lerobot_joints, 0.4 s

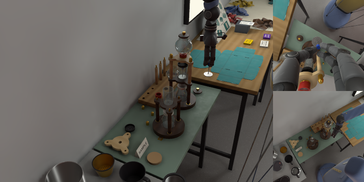R joints 95 54 -116 135 -69 -11 54, 490 -257 257, -3 6 -100, -40 92 7, 1, tips 0 -15 176, 15 13 178, -15 5 176. Torso joints 932. Base. Camera 163 998 946, 44 -70 -56, -87 -50 -7
{"j1.pos": 95.0, "j2.pos": 54.4, "j3.pos": -116.3, "j4.pos": 135.2, "j5.pos": -68.8, "j6.pos": -11.1, "j7.pos": 54.0, "grip.pos": 1, "thumb_x.pos": 0.0, "thumb_y.pos": -14.6, "thumb_z.pos": 175.6, "index_x.pos": 15.2, "index_y.pos": 13.0, "index_z.pos": 177.9, "middle_x.pos": -15.2, "middle_y.pos": 5.4, "middle_z.pos": 175.9, "t1.pos": 931.9, "forward.pos": 0.0, "left.pos": 0.0, "turn_left.pos": 0.0}

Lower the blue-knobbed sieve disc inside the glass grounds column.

{"j1.pos": 98.0, "j2.pos": 44.0, "j3.pos": -112.2, "j4.pos": 136.1, "j5.pos": -70.2, "j6.pos": -5.7, "j7.pos": 65.9, "grip.pos": 0, "thumb_x.pos": 0.0, "thumb_y.pos": -9.5, "thumb_z.pos": 173.7, "index_x.pos": 15.2, "index_y.pos": 5.1, "index_z.pos": 175.1, "middle_x.pos": -15.2, "middle_y.pos": 5.5, "middle_z.pos": 175.8, "t1.pos": 933.1, "forward.pos": 0.0, "left.pos": 0.0, "turn_left.pos": 0.0}
